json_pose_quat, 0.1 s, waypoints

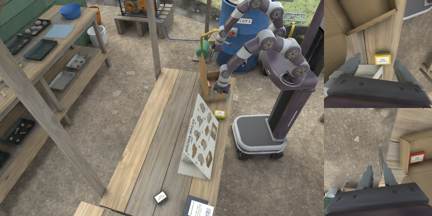R 475 -220 138, 21 0 -98, -1 100 0, 30. L 501 218 127, 6 8 -99, -88 48 -1, 94. Base. Camera 800 1260 1288, 6 -65 -76, -100 0 -8
{"right": {"position": [0.475, -0.220, 0.138], "rotation": [0.103, -0.004, 0.995, -0.001], "gripper": 0.030}, "left": {"position": [0.501, 0.218, 0.127], "rotation": [0.047, -0.508, 0.860, 0.022], "gripper": 0.094}, "base": [0.000, 0.000, 0.000]}

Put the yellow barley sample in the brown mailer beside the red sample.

{"right": {"position": [0.475, -0.221, 0.138], "rotation": [0.108, -0.003, 0.994, -0.002]}, "left": {"position": [0.497, 0.271, 0.113], "rotation": [0.039, -0.611, 0.790, 0.034]}, "base": [0.000, 0.000, -0.001]}
